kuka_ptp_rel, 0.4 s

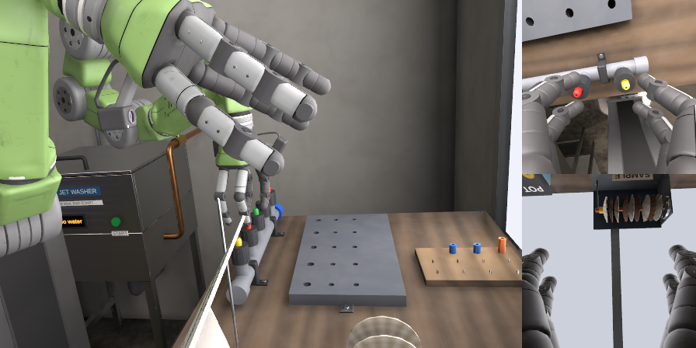R joints 30 -6 61 95 67 -122 -63, 568 -362 367, 82 0 -57, 0 100 0, 126, tips 18 -74 147, 18 74 147, -18 74 147, -18 -74 147. L joints -24 -36 94 57 118 150 -139, 406 50 139, 0 0 -100, -19 -98 0, 60, tips 18 38 147, 18 -38 147, -18 -38 147, -18 38 147. Torso joints 713. Base. Camera 612 -675 409, -22 94 -26, 97 20 -10

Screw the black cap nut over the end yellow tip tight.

R: PTP_REL {A1 0.03, A2 0.79, A3 -0.98, A4 0.72, A5 0.50, A6 -0.74, A7 0.65}
L: PTP_REL {A1 3.57, A2 1.80, A3 1.42, A4 -1.33, A5 -4.35, A6 5.04, A7 -7.92}
L: GRIP(60.7)
SET_torso({t1 -0.9})
